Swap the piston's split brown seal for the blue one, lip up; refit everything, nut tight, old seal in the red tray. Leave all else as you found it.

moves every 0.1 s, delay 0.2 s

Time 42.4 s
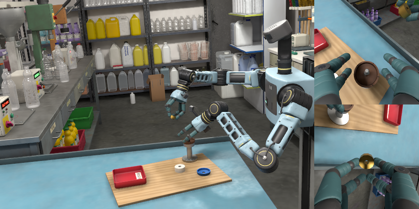C516 R508644708456585471416450480024t518480631i519520631m481506627r481492627e585615778 L522658669435564541554500584065t519541631i519460631m481459631r481541631e597665595

Lt500499500i500501500m500501500r500499500
L501500500t500496500i500505500m500505500r500494500
Lt500494499i500508499m500508499r500491499
Lr500491499
Lt500501500i500499500m500502500r500498500
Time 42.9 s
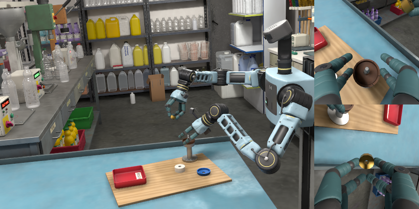C516 R508644708456585471416450480024t518480631i519520631m481506627r481492627e585615778 L522659669435564541554500584055t519535631i519464631m481463631r481537631e597665595

Lm500502500
L501495500i500496501m500503500e499501504
L501487500
L501478500m500504500r500497499
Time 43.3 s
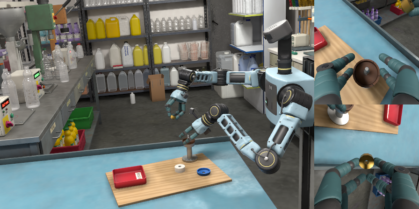C516 R508644708456585471416450480024t518480631i519520631m481506627r481492627e585615778 L522659669435564541554500584052t519534631i519466631m481463631r481537631e597665595

L501470500r500496499
L497467497500498501500m500505500
L489466493500496501500r500495499
L477474485500491500500m500505500e482487509
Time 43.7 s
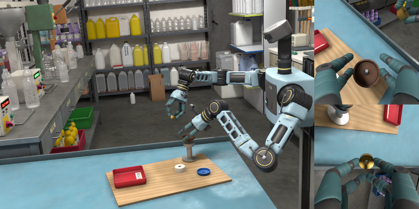C516 R508644708456585471416450480024t518480631i519520631m481506627r481492627e585615778 L522652669435564541553500584053t519534631i519465631m481463631r481537631e593662597

L464487477500486500500m500506500r500495500e485488505
L454498471500482500500r500495500e486484497
L449505469500480500500r500494500e485479489
L446507467500479501500e483472484
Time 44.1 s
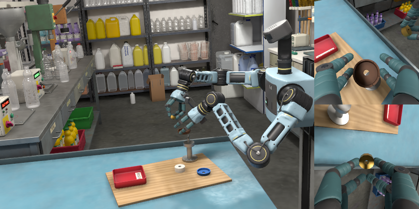C516 R508644708456585471416450480024t518480631i519520631m481506627r481492627e585615778 L514645663431564534544500590053t519535631i519465631m481464631r481537631e587658598

L446508466500479501500m500506499r500493500e483470487
L446508465500479501500m500507499e482468490
L446508465500479501500r500493500e481465494
L446510465500480501500r500492499e481465498
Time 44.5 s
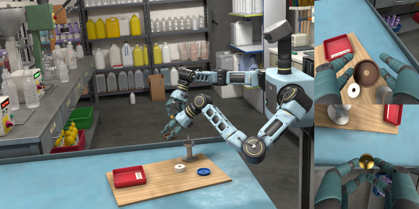C516 R508644708456585471416450480024t518480631i519520631m481506627r481492627e585615778 L496648652426565517522500597053t519535631i519465631m481464631r481536631e582648594

L447514466500482501500m500507499e482468504
L448520466500484501500e484473510
L451526468500487501500r500491499e486477514
L455531470500491501500m500508499e488484518
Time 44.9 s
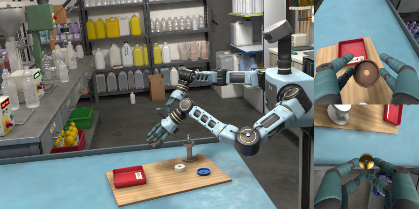C516 R508644708456585471416450480024t518480631i519520631m481506627r481492627e585615778 L478652641424565500500500600053t519535631i519465631m481464631r481536631e576638595

R501499500499500500500 L460535473500494501500e489486520
L468534478r500491499e492491520
L477528483m500509499
R502499500 L486519489r500490499
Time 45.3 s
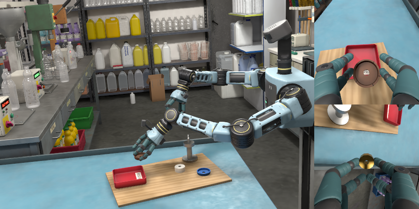C516 R508644708456585470416450480024t518480631i519520631m481506627r481492627e585615778 L463662631424565492490500599053t519535631i519465631m481464631r481536631e572632600

L494510494
hold
Lm500510499
Lr500490499
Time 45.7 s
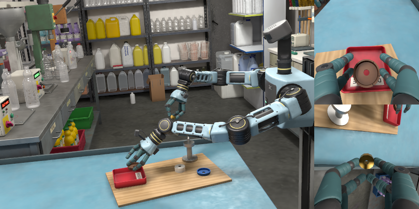C516 R508644708456585470416450480024t518480631i519520631m481506627r481492627e585616778 L457668627424564492489500599053t519535631i519465631m481464631r481536631e571632603

Lr500489499
L501500500
L500506501m500511499
L500512502
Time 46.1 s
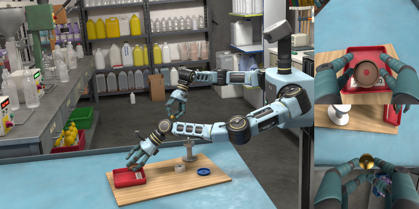C516 R508644708456585470416450480024t518480631i519520631m481506627r481492627e585616778 L457669627424564492489500599053t519535631i519465631m481464631r481536631e571632603

L500516502
L500517501r500488498
L501516500m500512498
L502516500
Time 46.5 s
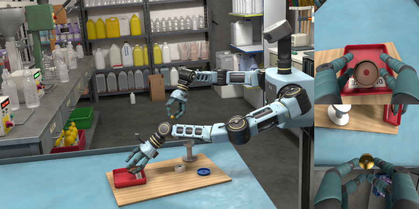C516 R508644708456585470416450480024t518480631i519520631m481506627r481492627e585616778 L457673628424564492489500599053t519535631i519465631m481464631r481536631e571633606

L502515500
L502513500e499499507
L502508500
Lm500513498
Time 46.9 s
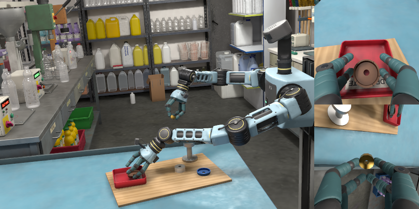C516 R508644708456585470416450480024t518480631i519520631m481506627r481492627e585615778 L457679628424564492489500599053t519535631i519465631m481464631r481536631e571635608

L502501499r500487498
hold
hold
hold
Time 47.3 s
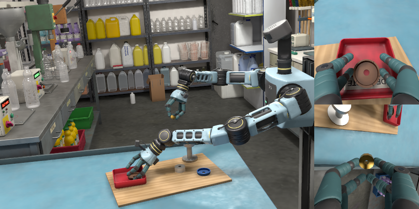C516 R508644708456585470416450480024t518480631i519520631m481506627r481492627e585615778 L456680628424564492489500599053t519535631i519465631m481464631r481536631e571634608

hold
Lm500514499r500486498
L503498500
hold
Lm500514498
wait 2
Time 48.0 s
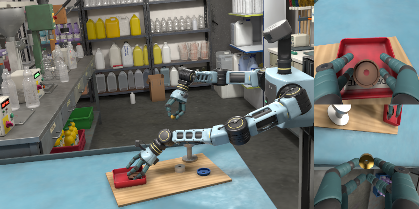C516 R508644708456585470416450480024t518480631i519520631m481506627r481492627e585615778 L457680628424564492489500599053t519535631i519465631m481464631r481536631e571634607

L502500500r500485498
L502501500m500515497
L502502500
L502502500
L502502500
Lr500484498
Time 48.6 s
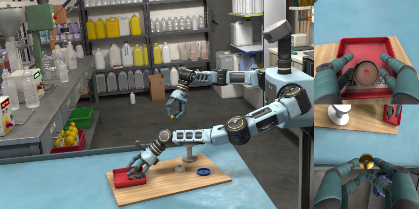C516 R508644708456585470416450480024t518480631i519520631m481506627r481492627e585615778 L457681628424564492489500599053t519535631i519465631m481465631r481536631e571634608

hold
L502499500
L502499499
Lr500484497
Lm500516497
Lr500483497
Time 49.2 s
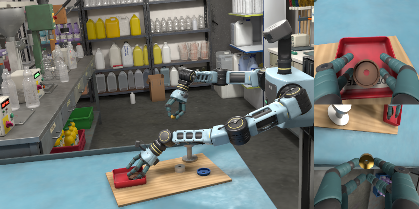C516 R508644708456585470416450480024t518480631i519520631m481506627r481492627e585615778 L457681628424564492489500599053t519535631i519465631m481465631r481536631e571634608

hold
Lt500505500i500495500m500511498r500488498
Lt500509500i500491500m500505500r500494500
Lm500504500r500495500
Lt500505500m500503500r500497500
Lm500502500r500498500
